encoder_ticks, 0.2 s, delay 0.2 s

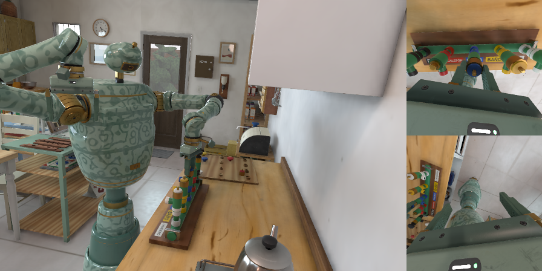R joints 150 75 -102 127 -115 153 -156, 251 -331 442, 0 0 -100, -50 -87 0, 110. L joints 100 24 -103 106 122 -94 119, 409 70 192, 0 0 -100, 18 -98 0, 35. Torso joints 446. Base. Camera 999 -735 619, -53 80 -26, 82 57 8
3759,2906,885,3490,739,3794,271,110,3182,2325,878,3250,3433,979,3397,35,446,0,0,2048

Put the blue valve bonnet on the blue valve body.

3758,2905,885,3490,739,3793,272,110,3158,2331,905,3250,3430,948,3224,0,445,0,0,2048
